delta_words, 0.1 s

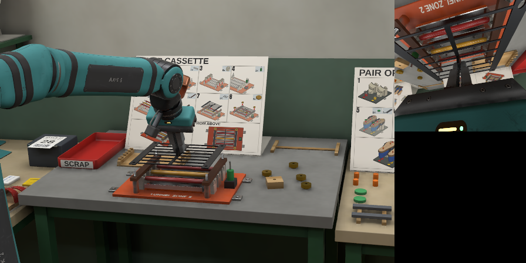R -68 490 1544, 13 88 45, -96 0 27, 6. Camera 598, -1 28 96, 100 4 0

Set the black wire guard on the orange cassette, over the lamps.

R right 1 down 12 tipaway 0 close 6
